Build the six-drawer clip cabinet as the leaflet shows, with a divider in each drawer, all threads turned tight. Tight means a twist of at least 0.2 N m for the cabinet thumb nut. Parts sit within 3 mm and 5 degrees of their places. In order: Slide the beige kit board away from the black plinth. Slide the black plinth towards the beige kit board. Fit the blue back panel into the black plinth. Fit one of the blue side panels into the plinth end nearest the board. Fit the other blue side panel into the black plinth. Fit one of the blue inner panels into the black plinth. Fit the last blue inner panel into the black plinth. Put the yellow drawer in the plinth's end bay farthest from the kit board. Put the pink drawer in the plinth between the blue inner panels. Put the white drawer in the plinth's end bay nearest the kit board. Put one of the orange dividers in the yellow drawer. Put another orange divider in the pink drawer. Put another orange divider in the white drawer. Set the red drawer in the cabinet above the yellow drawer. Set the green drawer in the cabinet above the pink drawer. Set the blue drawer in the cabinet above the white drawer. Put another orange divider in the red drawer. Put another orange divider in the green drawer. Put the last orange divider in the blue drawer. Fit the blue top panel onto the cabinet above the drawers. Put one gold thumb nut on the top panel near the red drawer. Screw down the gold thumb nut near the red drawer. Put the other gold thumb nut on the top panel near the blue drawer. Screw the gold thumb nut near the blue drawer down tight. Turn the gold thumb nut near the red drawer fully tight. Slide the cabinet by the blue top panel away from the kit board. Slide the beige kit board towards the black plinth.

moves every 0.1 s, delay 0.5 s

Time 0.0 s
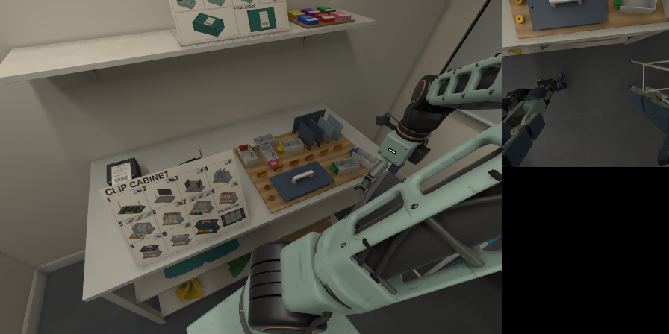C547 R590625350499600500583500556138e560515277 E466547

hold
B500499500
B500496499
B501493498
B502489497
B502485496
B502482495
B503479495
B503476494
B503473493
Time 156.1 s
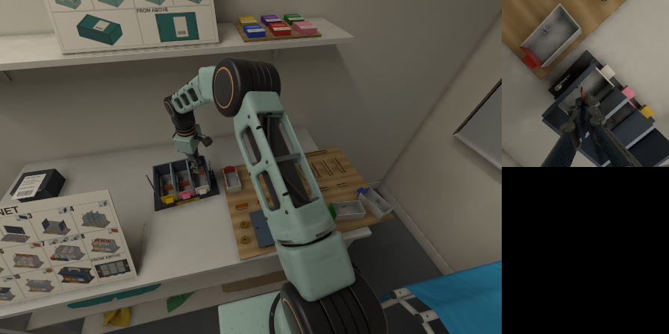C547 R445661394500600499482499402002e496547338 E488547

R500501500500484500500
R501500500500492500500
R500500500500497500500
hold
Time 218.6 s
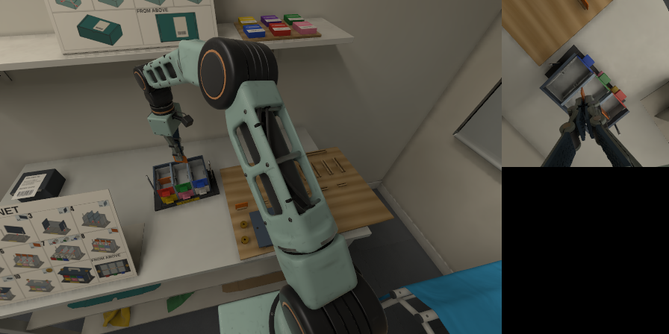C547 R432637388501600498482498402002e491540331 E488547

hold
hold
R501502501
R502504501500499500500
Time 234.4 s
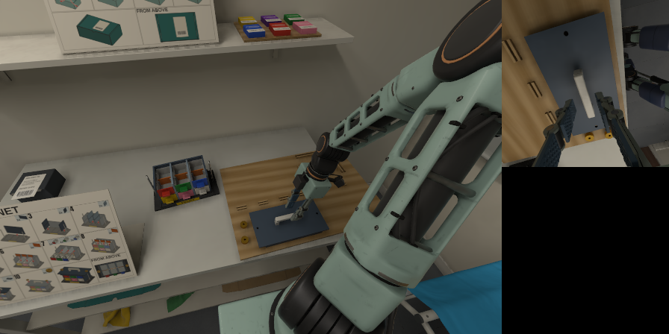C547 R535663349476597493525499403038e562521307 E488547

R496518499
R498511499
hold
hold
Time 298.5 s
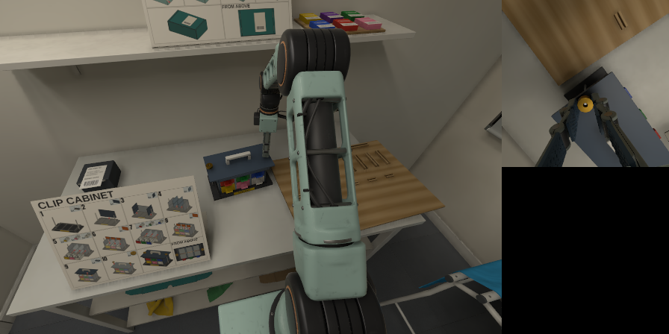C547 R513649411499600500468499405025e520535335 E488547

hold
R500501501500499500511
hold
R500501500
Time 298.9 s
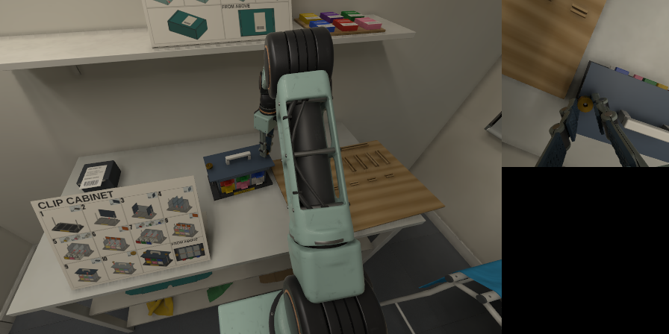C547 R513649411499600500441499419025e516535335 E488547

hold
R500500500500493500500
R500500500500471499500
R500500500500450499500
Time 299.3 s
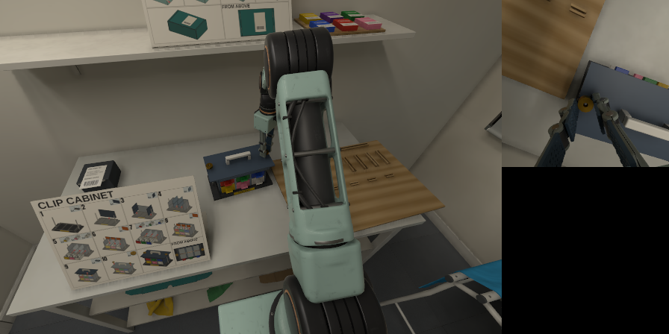C547 R513649411499600500441499419036e516535335 E488547

R500500500500442500500
R500500500500441500500e521500502
R500500500500440500500
R500499500500441500500
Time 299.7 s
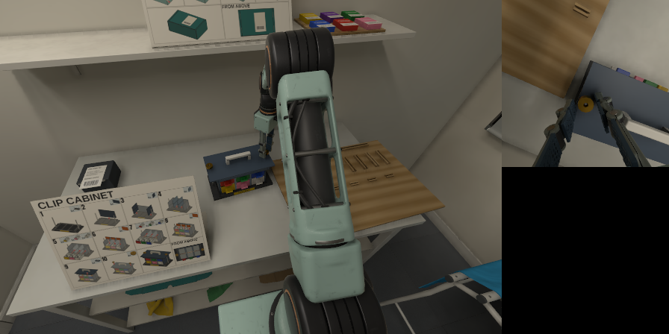C547 R514650411500600500457500410036e517535335 E488547

R500500500500442500500
R500500500499441500500
R500500500499442500500
R500500500500441500500
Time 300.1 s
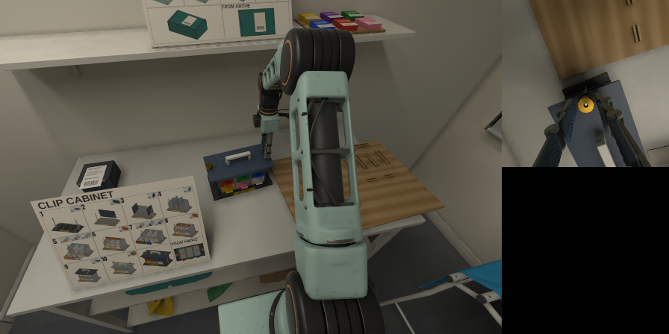C547 R513650411500600500543500410036e525535336 E488547

R500500499500441500500
R500500499500440500500e520507502
R500500501500441500500
R500500501500441500500
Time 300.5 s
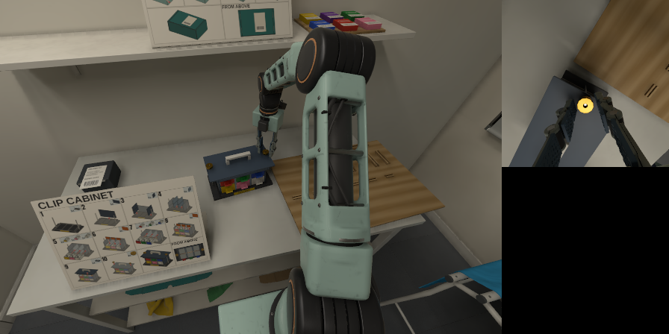C547 R513649411500600500599500486036e532536336 E488547

R499500500499441500500
R500501499499442500500
R501500500500441500500
R500500500500440501500e518510502
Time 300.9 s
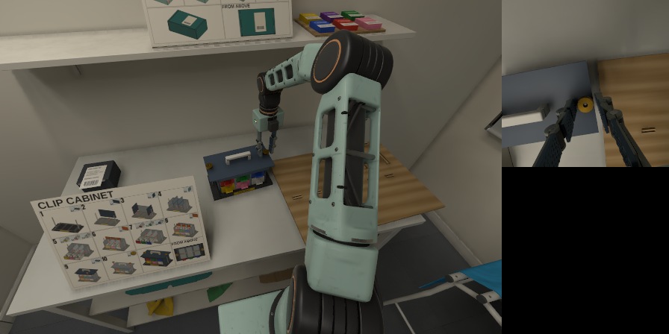C547 R513649411500600500573500568036e540538337 E488547

R499500500500441500500
R500501500500440500500
R500500500500441500500
R500500500500441500500e515513502
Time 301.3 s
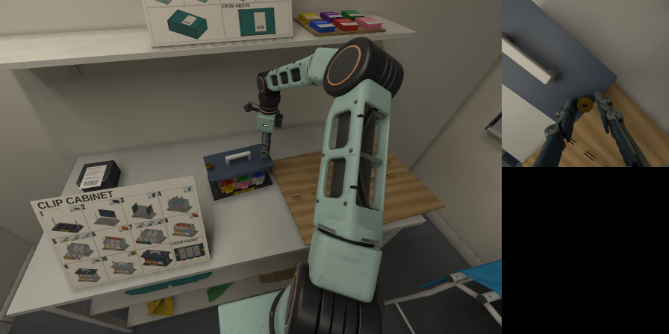C547 R514649411500600499494501600036e546542338 E488547

R500500500500442500500
R500501500500442500500
R500500500500442500500
R500500500500447500485
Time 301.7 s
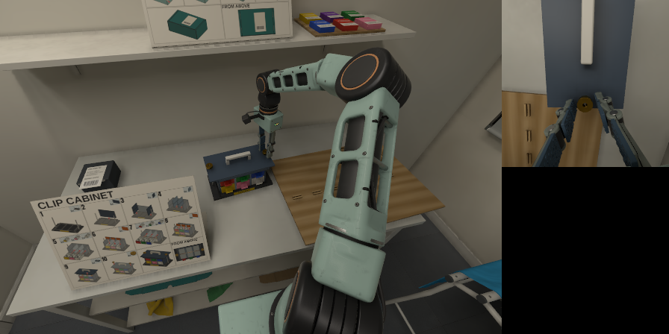C547 R513649411500600499425500566036e552546339 E488547

R500500500500469500500
hold
hold
hold
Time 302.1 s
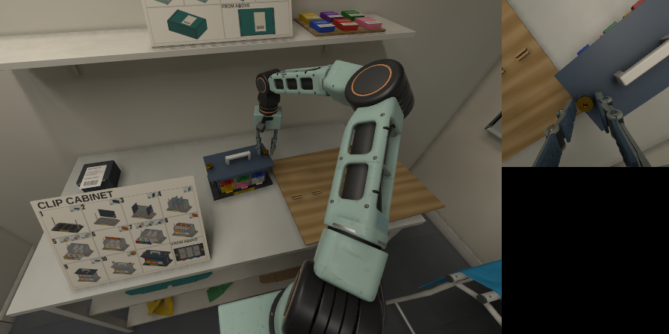C547 R514649411500600500403500475036e557551340 E488547

hold
R500500500500500500494
hold
hold
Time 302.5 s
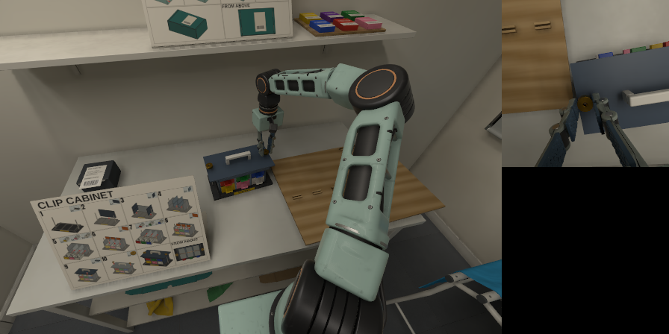C547 R513649411500600500409500459025e558553340 E488547

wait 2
R500500500500523500500e498498500
R500500500500546500500
R500500500500555500500
R500500500500554500500
R500500500500555500500
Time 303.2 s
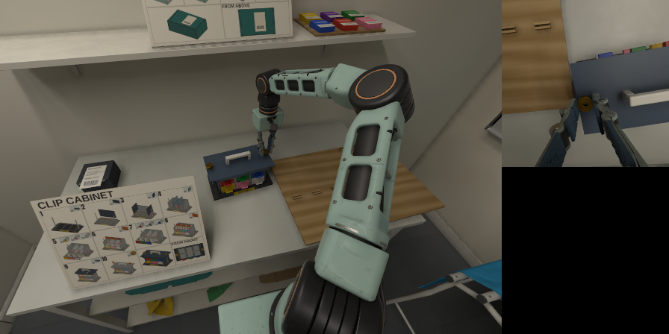C547 R513649411500600500409500459025e558553340 E488547

R500500500500554500500e491491498
R499500500500554500500
R499500500500554500500
R499500500500554500500
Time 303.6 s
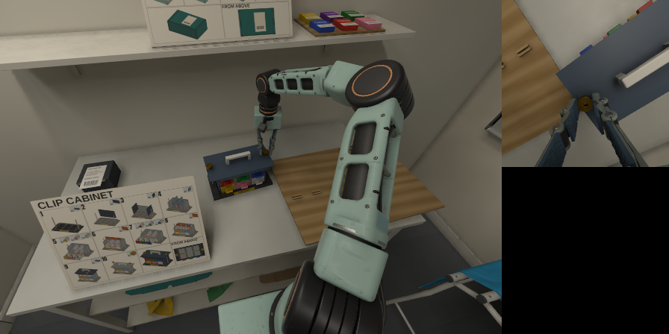C547 R513649411500600499402500522025e554549339 E488547

R499500500500555500500
R499500501500555500500
R499500501500555500500e488493498
R499500501500555500500
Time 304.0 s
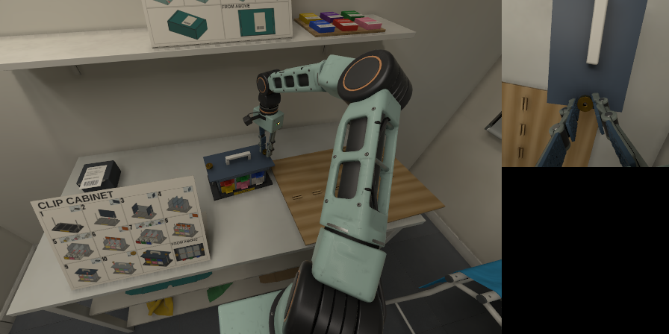C547 R513649411500600499450501586025e549545339 E488547

R499499501500556500500
R499499502501555500500
R499499502501554500500
R499499502500555500500
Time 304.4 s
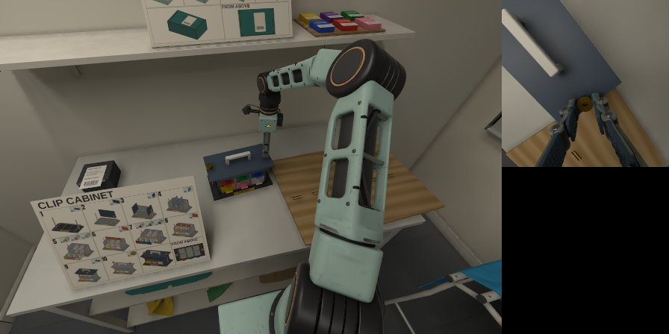C547 R514649411499600499528501596025e544541338 E488547

R500499502500555500500e487496498
R500499502501555500500
R500499502501555500500
R500499502500555500500
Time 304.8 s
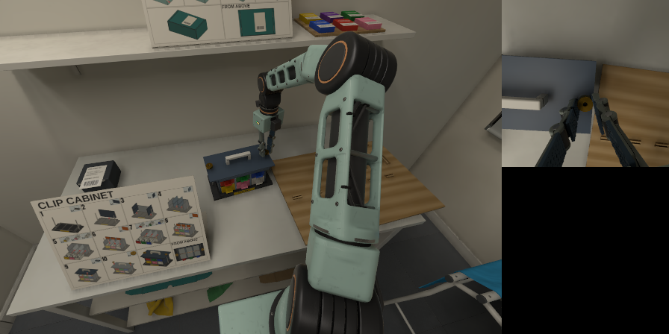C547 R513649411499600499590501544025e537538337 E488547

R500499502500555500500
R500499502501555499500
R501499502500555499500e485498499
R501499502500555499500
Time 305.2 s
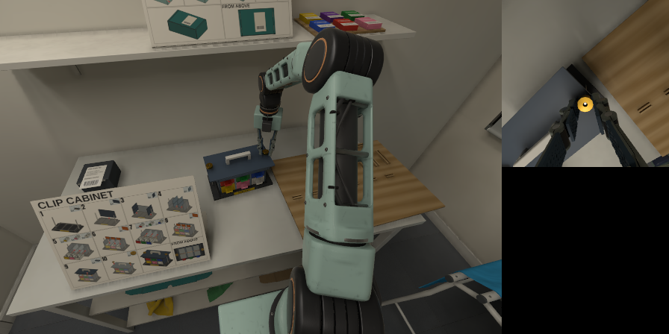C547 R513649410499600499589501455025e531536336 E488547

R501499502500555500500
R501499501500554500500
R501498501500551499500
R501498501500531499500
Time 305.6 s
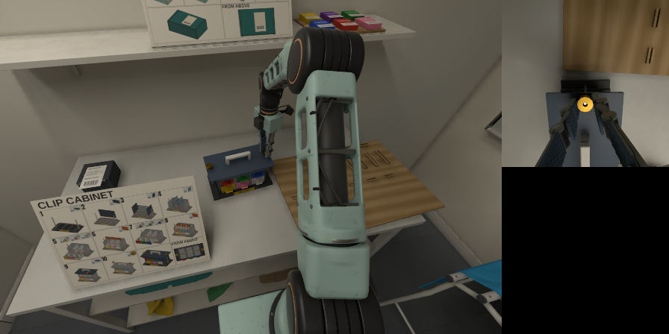C547 R513649411499600500537500407025e524535335 E488547

R501498501500512499500
hold
hold
R501498501500500500511
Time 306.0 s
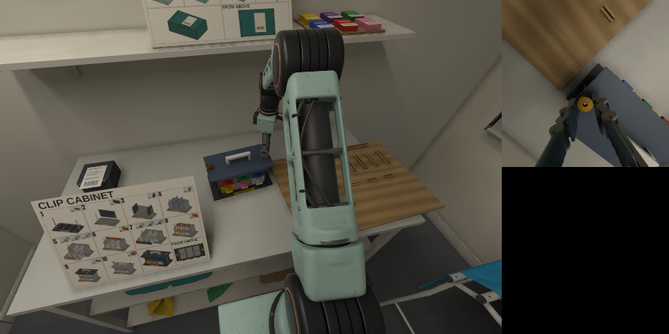C547 R513650411499600500450499413025e517535335 E488547

hold
hold
R499499499500499500500
R499500498500495500500
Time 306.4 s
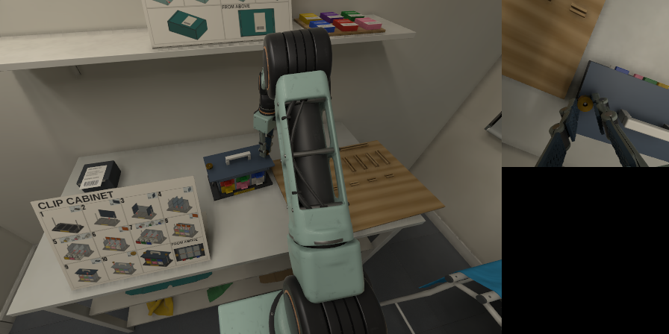C547 R513650411500600500441499419025e516535335 E488547

R500501499500475500500
R501501500500453499500e516501502
R501501500499443499500
R500500500499442500500
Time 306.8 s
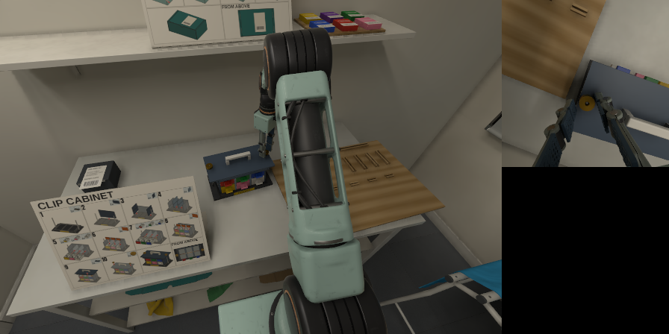C547 R513649411500600500441500419036e516535335 E488547

R500501499500441501500
R500501499500440500500
R500500500500442500500
R500500500500441500500
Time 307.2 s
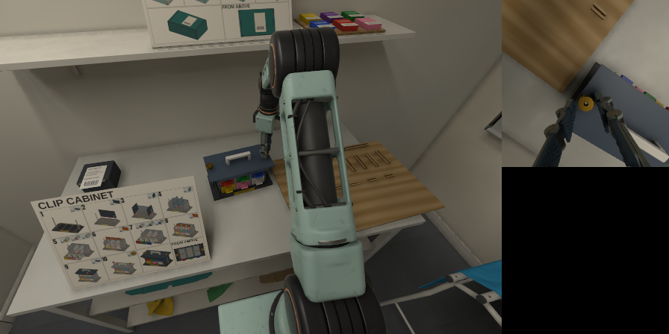C547 R513649411500600500485500401036e521535335 E488547

R501501500500440500500e521504503
R500501500500440500500
R500500500500442500500
R500500499499441500500
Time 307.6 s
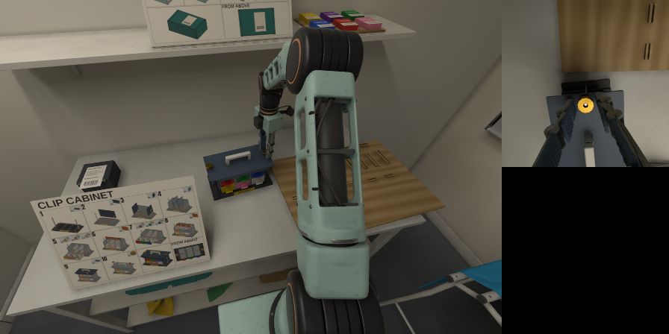C547 R513649411500600500574500433036e528535336 E488547

R500500500499442500500
R500500501500441500500
R500500500500440500500e518509502
R500500499500441500500
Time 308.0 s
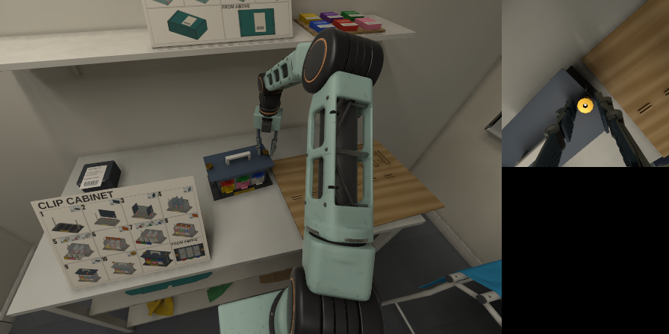C547 R513650411499600500600501505036e536537337 E488547

R500500500500442500500
R499500500500440500500
R500500500500441500500
R500501500500442500500e516512503
